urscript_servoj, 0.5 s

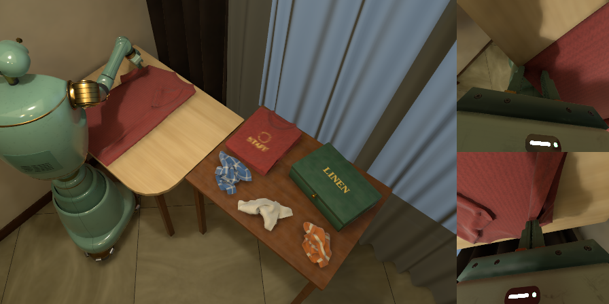R joints 44 -7 30 80 111 116 -20, 558 -398 107, 19 -23 -95, 76 65 -1, 2. L joints 5 -1 -47 112 59 -148 98, 260 14 20, -1 0 -100, -15 -99 0, 34. Torso joints 358. Base. Camera -1025 -664 1615, 53 -9 -84, -14 -99 2
servoj([0.7748, -0.1152, 0.5207, 1.3964, 1.9349, 2.0173, -0.3509]) # right
rq_move(251) # right
servoj([0.0840, -0.0144, -0.8234, 1.9633, 1.0231, -2.5809, 1.7079]) # left
rq_move(176) # left
set_torso([0.358])
set_base([0.000, 0.000, 0.0000])

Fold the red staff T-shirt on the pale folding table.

rq_move(254) # right
servoj([0.0943, -0.0010, -0.8342, 1.9509, 1.0125, -2.5442, 1.6950]) # left
